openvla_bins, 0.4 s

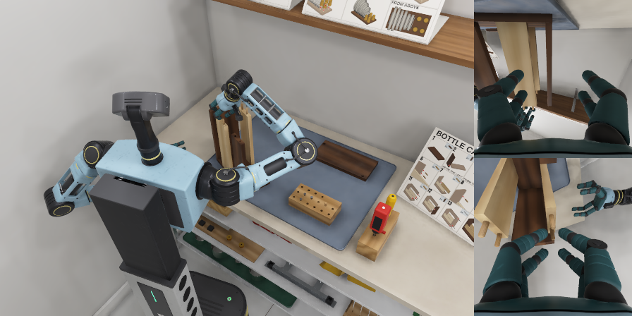R -58 -172 1530, -30 33 90, -86 32 -40, 15, tips 18 -15 131, 19 16 131, -19 16 131, -19 -16 131. L -206 -20 1707, 85 -42 32, -52 -57 63, 86, tips 19 51 131, 19 -51 131, -19 -51 131, -19 51 131. Base. Camera 1291, -8 -70 -71

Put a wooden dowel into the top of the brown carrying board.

129 115 112 128 128 128 34 128 128 128 128 128 128 128 128 128 128 128 128 128 128 128 128 128 128 197 128 128 128 128 128 128 128 128 128 128 128 128 128 128 128
